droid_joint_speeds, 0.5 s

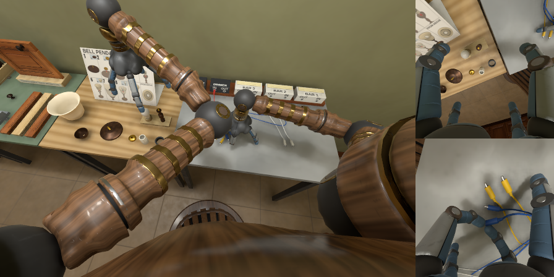R joints 66 60 -109 124 55 -93 90, 499 -229 27, 0 0 -100, 88 -48 0, 6, tips 0 -12 161, 128 0 171, 0 13 161, -119 0 176. L joints -54 69 69 107 -74 -116 44, 657 166 287, 0 0 -100, 0 -100 0, 195, tips 0 110 179, 110 0 179, 0 -110 179, -110 0 179. Torso joints 422. Base. Camera 101 -15 798, 47 -8 -88, -18 -98 0

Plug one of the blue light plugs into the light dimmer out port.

[0.26, 0.08, -0.04, 0.03, 0.05, 0.07, -0.11, 1.00, 0.000, 0.000, 0.000, -0.011, 0.000, 0.004, 0.000, 0.000, 0.000, 0.003, 0.000, 0.001, 0.00, 0.00, 0.00, 0.00, 0.00, 0.00, 0.00, 0.00, 0.000, 0.000, 0.000, 0.000, 0.000, 0.000, 0.000, 0.000, 0.000, 0.000, 0.000, 0.000, 0.001, 0.000, 0.000, 0.000]
